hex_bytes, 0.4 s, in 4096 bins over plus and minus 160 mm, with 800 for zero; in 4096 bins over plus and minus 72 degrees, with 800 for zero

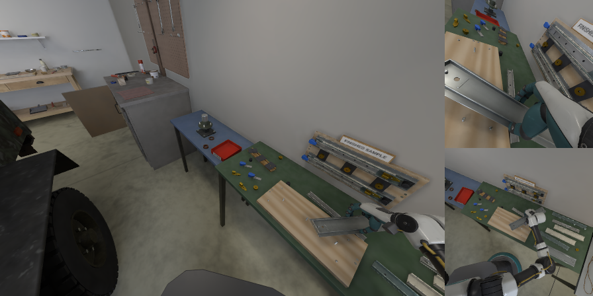R 537 615 267, -9 100 1, -5 -1 100, 49, tips 13 15 125, 25 78 126, 7 81 126, -10 41 57, -22 41 52. Base. Camera 698, 0 64 77, 100 0 0

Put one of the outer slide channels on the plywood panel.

A227857FE8337E75BBA528008008008008008008008008007FA80F7F57FC8007F3800800800
